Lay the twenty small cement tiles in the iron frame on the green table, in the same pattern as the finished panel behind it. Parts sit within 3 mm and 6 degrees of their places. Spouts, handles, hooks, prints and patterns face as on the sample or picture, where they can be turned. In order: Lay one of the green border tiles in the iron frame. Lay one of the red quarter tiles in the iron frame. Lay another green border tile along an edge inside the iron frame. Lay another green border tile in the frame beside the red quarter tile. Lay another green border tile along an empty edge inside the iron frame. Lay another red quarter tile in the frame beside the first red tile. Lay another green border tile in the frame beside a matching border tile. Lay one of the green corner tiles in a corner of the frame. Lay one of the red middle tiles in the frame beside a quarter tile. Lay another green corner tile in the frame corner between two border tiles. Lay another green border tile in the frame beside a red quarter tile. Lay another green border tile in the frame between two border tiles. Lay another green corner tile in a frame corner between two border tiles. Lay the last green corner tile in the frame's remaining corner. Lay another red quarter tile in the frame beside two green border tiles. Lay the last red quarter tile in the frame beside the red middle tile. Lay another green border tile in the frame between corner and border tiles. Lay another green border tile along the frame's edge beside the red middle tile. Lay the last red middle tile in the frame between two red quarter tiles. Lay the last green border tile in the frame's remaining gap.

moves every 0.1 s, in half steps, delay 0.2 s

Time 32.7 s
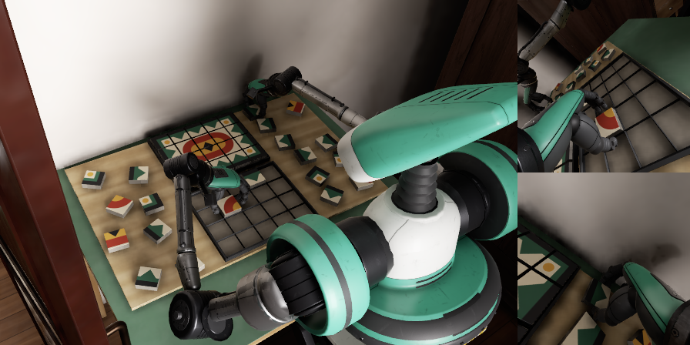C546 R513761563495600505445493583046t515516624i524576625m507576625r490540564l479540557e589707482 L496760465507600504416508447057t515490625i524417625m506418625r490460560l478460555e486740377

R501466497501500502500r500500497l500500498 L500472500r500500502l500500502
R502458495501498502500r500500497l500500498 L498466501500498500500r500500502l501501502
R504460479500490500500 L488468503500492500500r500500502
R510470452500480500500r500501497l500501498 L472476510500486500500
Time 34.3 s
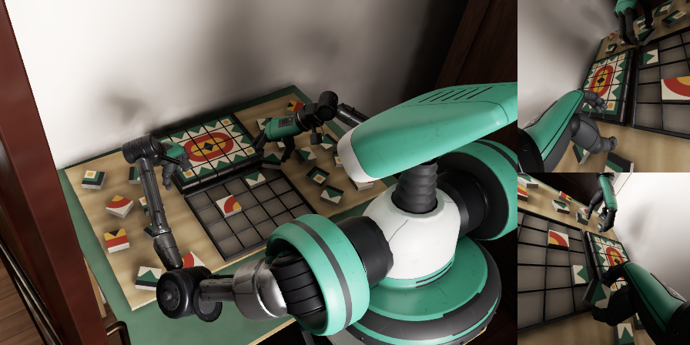C546 R526751498492600500401492506045t515516624i524575625m506575625r490543556l478542551e630730479 L458751479502600503468504405056t515489625i524417625m506418625r490460566l479461560e480732384

R522502380499450498500 L431502527500464500500
R522502380497450499500 L433504526499464503500
R519504395497454499500 L443508524499468503500
R515504416497464499500 L456510520499476503500
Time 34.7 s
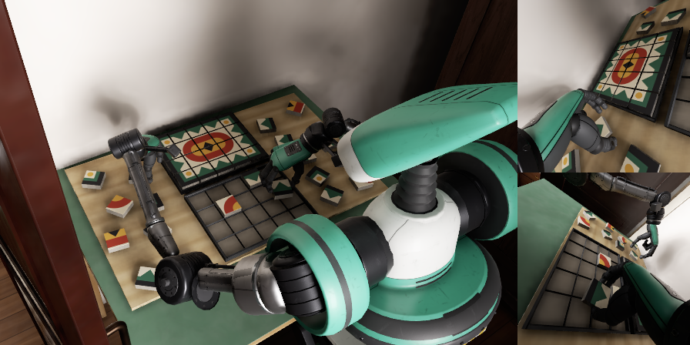C546 R531751475493600498404492473045t515516624i524575625m506575625r489543556l478542551e635732477 L445751484501600503492503400056t515489625i524417625m506418625r490460566l479461560e478727390

R509504444497476499500 L470512512499484503500
R504504474 L485510506
R501502491498496501500 L497506503
L501502502
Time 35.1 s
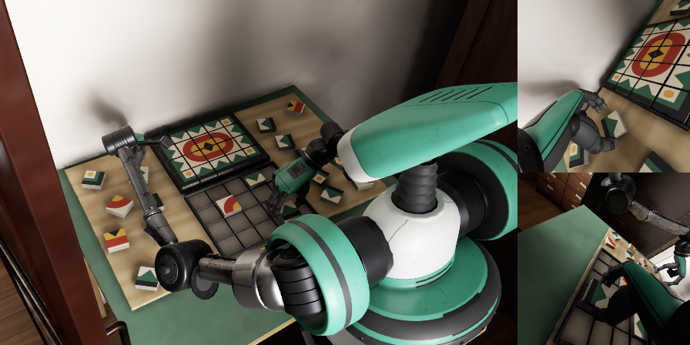C546 R534752456494600495415493448045t515516624i524575625m506575625r489543556l478542551e635733475 L434754488500600502512502401056t515489625i524417625m506418625r490460566l479461560e478724395

hold
L500500500500498500500
hold
L502498499500500500500
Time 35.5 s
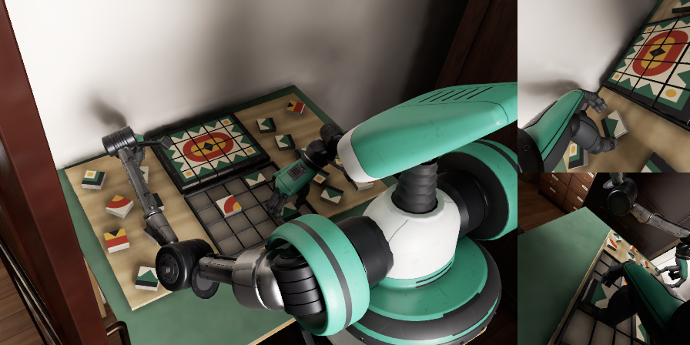C546 R534752456494600494415492447045t515516624i524575625m506575625r489543556l478542551e635734475 L434754489500600502512502401056t515489625i524417625m506418625r490460566l479461560e478724395

hold
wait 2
R499502503 L498510501
R498506505 L498520501
R498516505 L500526500
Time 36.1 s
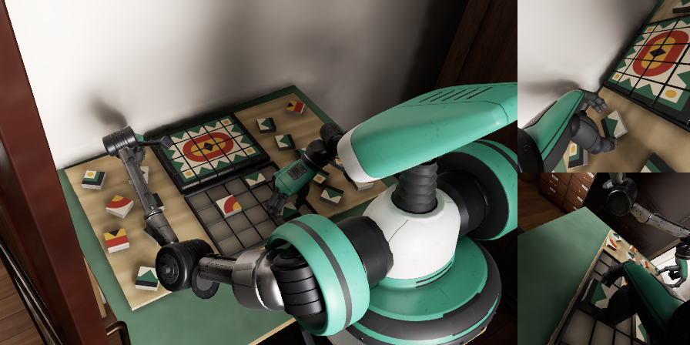C546 R534752456494600494415492447045t515516624i524575625m506575625r489543556l478542551e635734475 L434754489500600502512502401056t515489625i524417625m506418625r490460566l479461560e478724395

R498524505 L500524500
R500526504 L500518500
R502522499 L502510499
R502514499 L502504499
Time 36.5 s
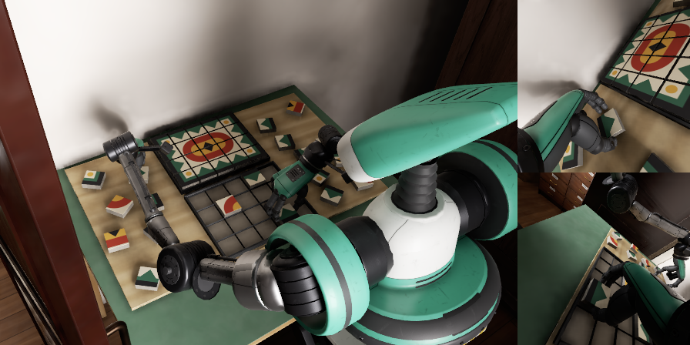C546 R534756457494600494415492447045t515516624i524575625m506575625r489543556l478542551e635734474 L434759489500600502512502401056t515489625i524417625m506418625r490460566l479461560e479725395

R500508500
R500504500t500521496
hold
hold
